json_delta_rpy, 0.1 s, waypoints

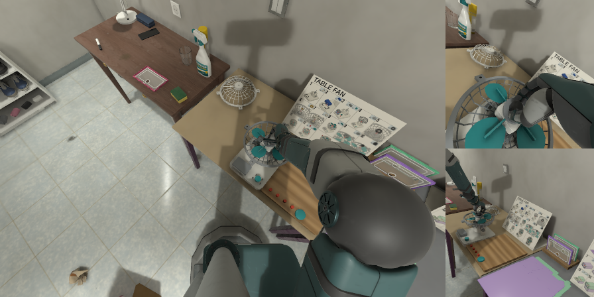R 148 601 190, -19 11 -97, 45 89 1, 23, tips 16 29 124, 21 66 125, 4 67 124. Base. Head 90 65. Camera -60 234 884, 0 42 -91, 100 0 0

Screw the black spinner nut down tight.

{"arm": {"position": {"x": 1.2, "y": -0.8, "z": -0.7}, "rotation": {"roll": -0.4, "pitch": 0.3, "yaw": -0.3}, "grip": 0.08, "thumb": {"thumb_x": 12.6, "thumb_y": 31.4, "thumb_z": -13.3}, "index": {"index_x": -1.2, "index_y": -11.6, "index_z": -4.0}, "middle": {"middle_x": 0.2, "middle_y": -13.1, "middle_z": -3.9}}, "base": {"forward": 0.1, "left": 0.0, "turn_left": 0.0}, "head": {"pan": -0.2, "tilt": 0.0}}
